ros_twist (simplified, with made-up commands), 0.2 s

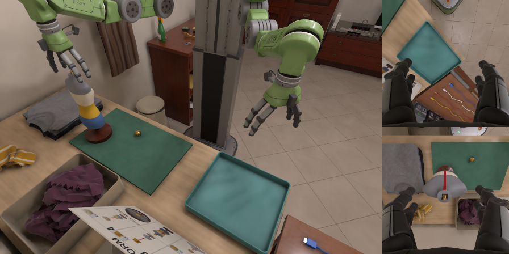R 567 -340 347, -4 0 -100, 10 99 -1, 120, tips 19 -68 147, 18 68 147, -18 70 147, -18 -70 147. L 481 384 292, 0 0 -100, -64 77 0, 126, tips 18 74 147, 18 -74 147, -18 -74 147, -18 74 147. Base. Camera 1015 364 739, -65 -31 -69, -43 90 -1

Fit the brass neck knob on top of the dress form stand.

right_twist: {linear: {x: 0.005, y: 0.001, z: 0.091}, angular: {x: 0.00, y: 0.00, z: 0.00}}
right_gripper: {position: 0.126}
right_thumb: {thumb_x: -0.001, thumb_y: -0.020, thumb_z: 0.000}
right_index: {index_x: 0.000, index_y: 0.000, index_z: 0.000}
right_middle: {middle_x: 0.000, middle_y: 0.000, middle_z: 0.000}
right_ring: {ring_x: 0.000, ring_y: 0.000, ring_z: 0.000}
left_twist: {linear: {x: 0.000, y: 0.000, z: 0.000}, angular: {x: 0.00, y: 0.00, z: 0.00}}
left_gripper: {position: 0.126}
left_thumb: {thumb_x: 0.000, thumb_y: 0.000, thumb_z: 0.000}
left_index: {index_x: 0.000, index_y: 0.000, index_z: 0.000}
left_middle: {middle_x: 0.000, middle_y: 0.000, middle_z: 0.000}
left_ring: {ring_x: 0.000, ring_y: 0.000, ring_z: 0.000}
cmd_vel: {linear: {x: 0.000, y: 0.000}, angular: {z: 0.00}}
